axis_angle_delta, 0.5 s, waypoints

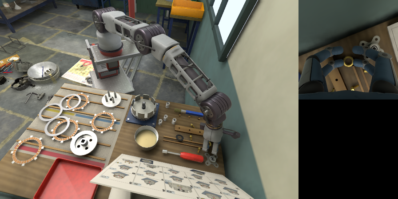R 1133 223 11, 29 19 -94, 56 -83 0, 19, tips 18 -18 131, 18 17 131, -18 19 131, -18 -19 131. Camera 1223 -175 626, -56 31 -77, 43 90 5

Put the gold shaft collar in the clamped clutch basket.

position: 0.0 0.0 -0.1; rotation: 0.12 -0.98 0.14 0.1; gripper: 1.1; thumb: 0.0 0.2 -0.2; index: 0.0 -0.7 -0.3; middle: 0.0 -0.7 -0.4; ring: 0.0 0.7 -0.4
